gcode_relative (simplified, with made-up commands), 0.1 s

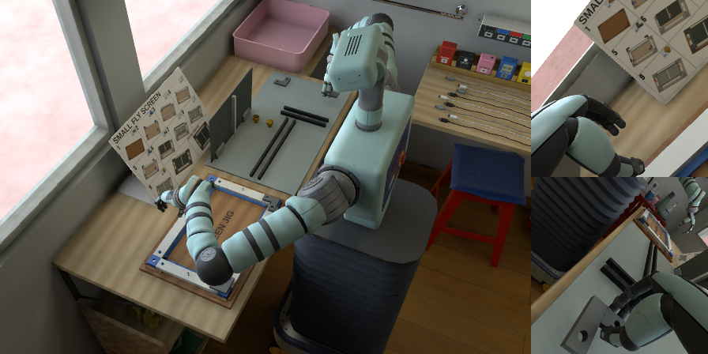R 303 -571 64, 0 -1 -100, 9 100 -1, 17, tips 12 23 104, 18 51 106, 3 54 105. L 521 250 128, 10 0 -99, -99 0 -10, 42, tips 12 -12 105, 18 -66 105, 3 -66 105. Base. Camera -156 1004 1384, 28 -60 -75, -90 -43 0

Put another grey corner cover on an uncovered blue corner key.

T1 G91 G1 X7.7 Y22.8 Z1.3 A0.0 B-0.4 C-3.0 S2.1
T2 G91 G1 X0.0 Y0.0 Z0.0 A0.0 B0.0 C0.0 S41.9
